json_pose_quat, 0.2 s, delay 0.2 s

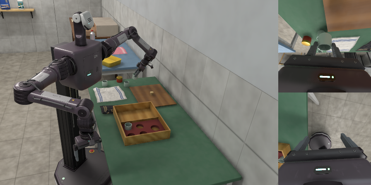R 416 -420 160, 0 0 -100, -50 -86 0, 110. L 120 647 138, -46 -27 -85, 51 -86 0, 48. Base. Camera 1031 -1114 1027, -39 79 -48, 89 46 5
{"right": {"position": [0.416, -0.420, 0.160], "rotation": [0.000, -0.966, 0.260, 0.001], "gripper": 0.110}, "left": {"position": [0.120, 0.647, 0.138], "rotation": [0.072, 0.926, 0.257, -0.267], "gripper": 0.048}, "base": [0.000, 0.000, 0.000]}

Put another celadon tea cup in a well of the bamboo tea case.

{"left": {"position": [0.153, 0.590, 0.138], "rotation": [0.112, 0.880, 0.386, -0.253], "gripper": 0.039}}
